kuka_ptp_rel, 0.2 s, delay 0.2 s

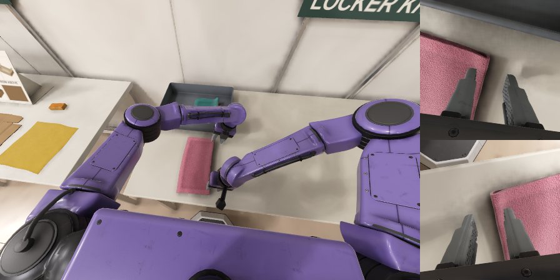R joints 105 21 54 131 -96 -48 125, 279 11 867, -1 31 -95, -4 95 31, 37. L joints 85 3 74 67 -61 -108 -78, 522 18 865, -1 30 -95, 4 -95 -30, 36. Torso joints 780. Base. Head 7 57. Camera 120 7 1483, 54 7 -84, 12 -99 0

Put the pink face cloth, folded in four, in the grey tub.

R: PTP_REL {A1 2.08, A2 -1.38, A3 2.06, A4 -1.31, A5 7.15, A6 -4.21, A7 -4.89}
R: GRIP(44.1)
L: PTP_REL {A1 1.49, A2 5.34, A3 0.85, A4 5.42, A5 0.57, A6 1.87, A7 2.52}
L: GRIP(43.6)
